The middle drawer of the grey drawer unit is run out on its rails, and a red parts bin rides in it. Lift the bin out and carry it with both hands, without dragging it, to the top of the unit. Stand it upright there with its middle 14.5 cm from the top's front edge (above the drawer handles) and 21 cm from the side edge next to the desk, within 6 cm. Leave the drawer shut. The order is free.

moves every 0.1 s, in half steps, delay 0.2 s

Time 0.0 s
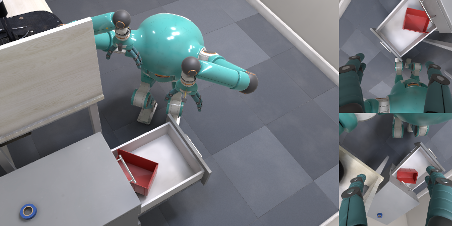C556 R472782501501600499597499477126t500425646i512574647m488574647e407761513 L538789451501600500403501522126t500575645i512426647m488426647e602765464

hold
R500496500 L500496500
R501486502e502486504 L501486502e500484504
R502472504e502472508 L500472504e502468508
R500462504498500501500e501460511 L500460504498500501500e501458511
R499454503e502456512 L501452502e499456510
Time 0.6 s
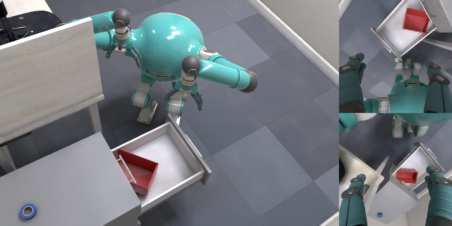C556 R472777502501600499597499477126t500425646i512574647m488574647e408757514 L538784452501600500403501522126t500575645i512426647m488426647e602762465

R501448502e506454511 L500448500e495456507
R500450500e505456509 L500450500e495456507
R500458500e501458511 L500458500e498456508
R500462500e500460509 L500462500e498458508
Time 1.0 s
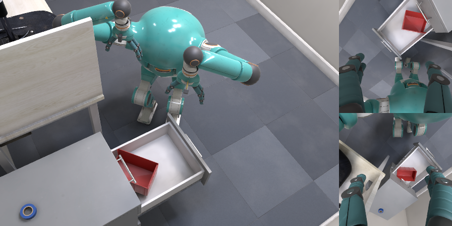C556 R472766502500600499597500477126t500425646i512574647m488574647e409747516 L538773452500600500402500522126t500575645i512426647m488426647e602752468

R500460500e500460509 L499462498e498460508
R499460498e500460509 L499460498e498458508
R499462498e500460509 L500460500e499460507
R499458498e501458511 L500458500e498458508
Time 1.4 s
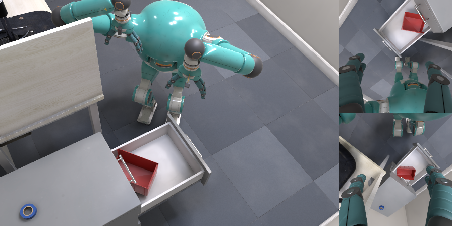C556 R472757502500600499597500477126t500425646i512574647m488574647e409738519 L538764452500600500403500522126t500575645i512426647m488426647e601742469

R500460500e501460511 L499462498e498458508
R500464500e502464508 L499464498e499462507
R501464497e501464506 L499464498e498464505
R501462497e502462508 L502464499e498462505
